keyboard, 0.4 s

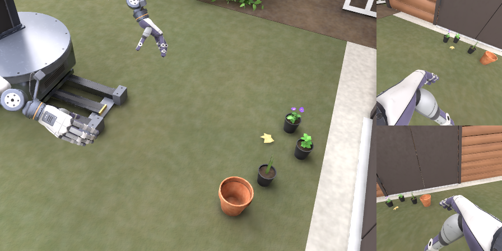R -272 939 816, 63 68 37, 64 -18 -75, 96, tips 15 -12 123, 21 106 124, 4 106 125, -13 107 122, -28 104 102. L -92 1022 1328, -12 68 -72, -94 -30 -13, 96, tips 15 12 123, 21 -106 124, 4 -106 125, -13 -107 122, -28 -104 102. Base. Camera 1264, 5 75 66, 100 -7 0

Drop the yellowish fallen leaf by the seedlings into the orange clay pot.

B 112 36 -11.4
